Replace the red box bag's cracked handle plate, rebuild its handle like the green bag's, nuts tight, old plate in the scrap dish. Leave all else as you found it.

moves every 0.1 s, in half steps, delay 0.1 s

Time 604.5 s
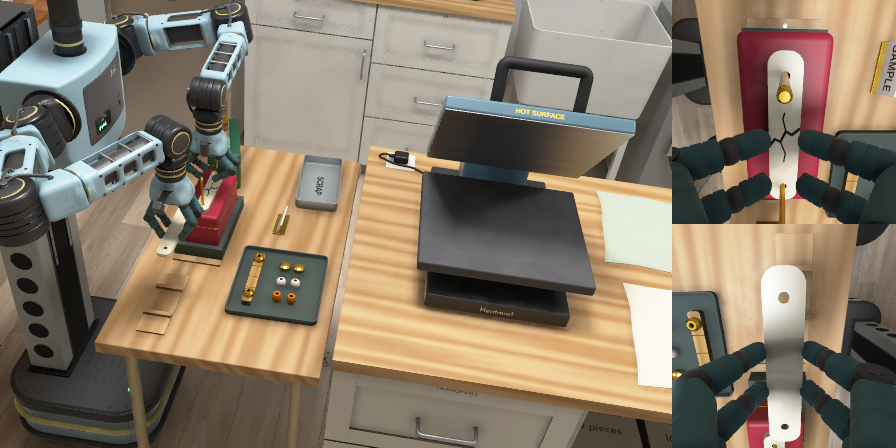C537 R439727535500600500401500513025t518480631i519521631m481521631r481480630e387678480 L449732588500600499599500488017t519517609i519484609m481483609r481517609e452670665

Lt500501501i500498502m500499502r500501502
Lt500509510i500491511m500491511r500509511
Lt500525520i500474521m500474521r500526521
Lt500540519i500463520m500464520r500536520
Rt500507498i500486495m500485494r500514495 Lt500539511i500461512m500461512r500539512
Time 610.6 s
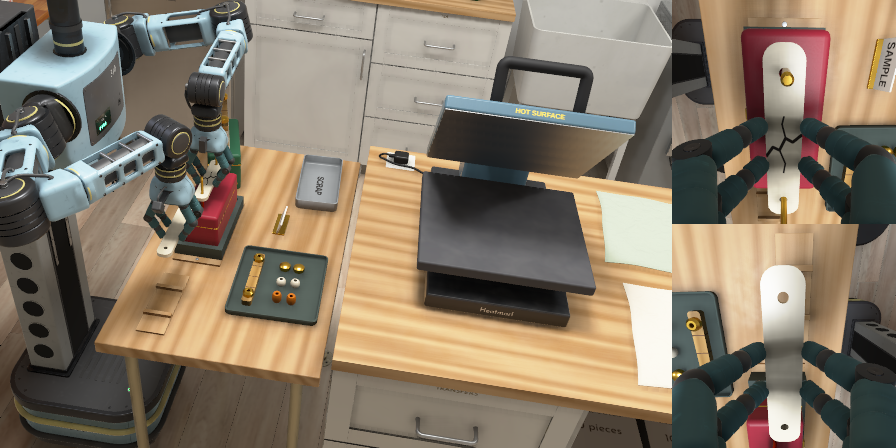C537 R439727535500600500401500513025t518480631i519520631m481520630r481480630e387678480 L449729587500600500599500488024t519520630i519480631m481480631r481520631e452668664

L498466502
L498472502
L498482502
hold
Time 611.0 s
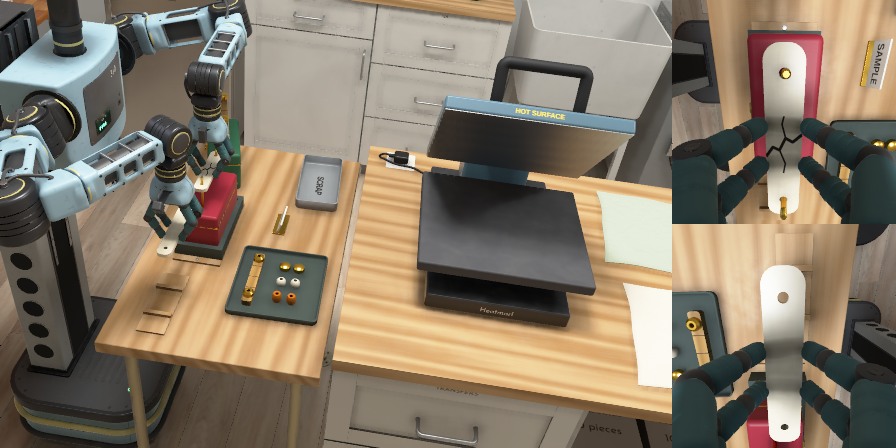C537 R439727535500600500401500513025t518480631i519520631m481520630r481480630e387678480 L449722587500600500599500488024t519520630i519480631m481480631r481520631e451666664

hold
hold
R495492510 L498488502
R490484517 L498476502
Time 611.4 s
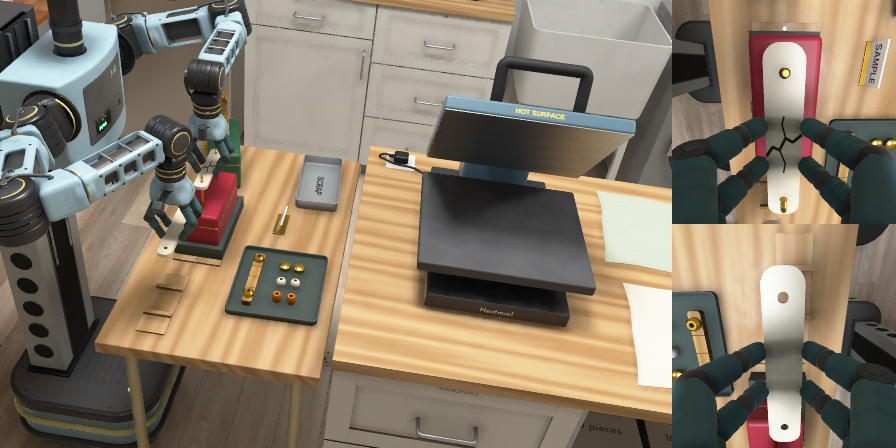C537 R439727535500600500401500513025t518480631i519520631m481520630r481480630e387678480 L449721587500600500599500488024t519520630i519480631m481480631r481520631e451665664

R486474525 L498460502
R481468530 L500452504
R481466534 L509452513
R481466536 L522460522
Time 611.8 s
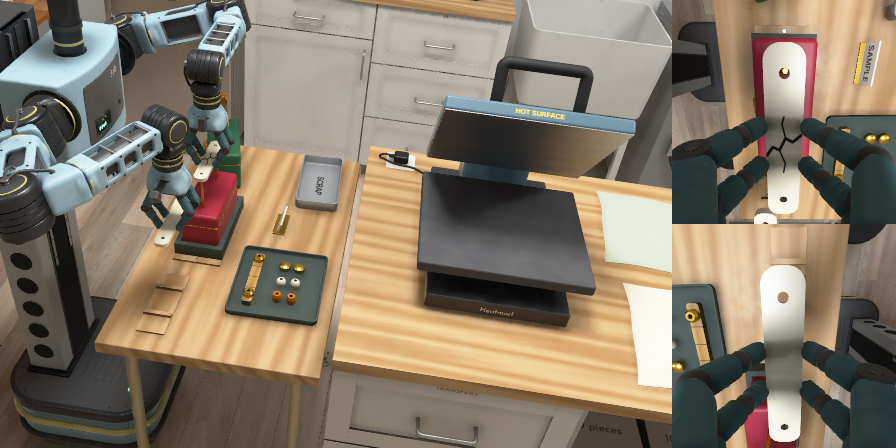C537 R436723539500600500401500513025t518480631i519520631m481520630r481480630e388676480 L449715587500600500599500488024t519520630i519480631m481480631r481520631e451663664

R482466539 L546474541
R486468543 L567488558
R490472545 L583504574
R494476548 L593518583
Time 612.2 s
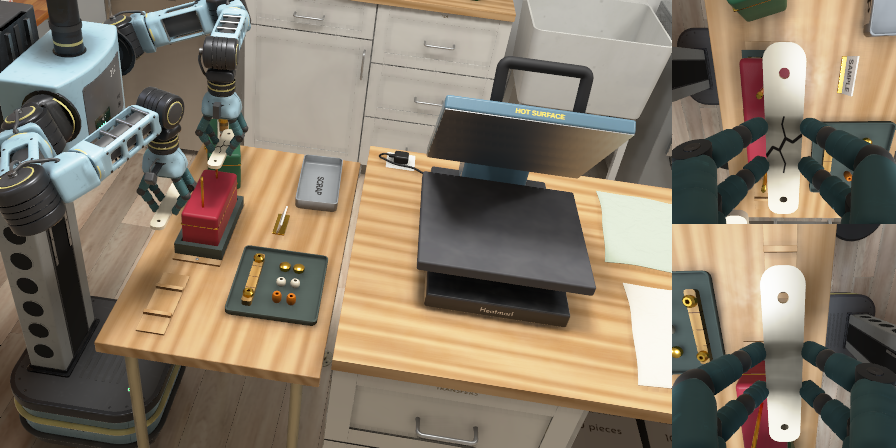C537 R434717546500600500401500513025t518480631i519520631m481520630r481480630e392673482 L458710594500600500599500488024t519520630i519480631m481480631r481520631e450662669

R498482548 L591534581500498500500
R499486550 L585546576
R503490551 L580554570
R507492551 L576556565
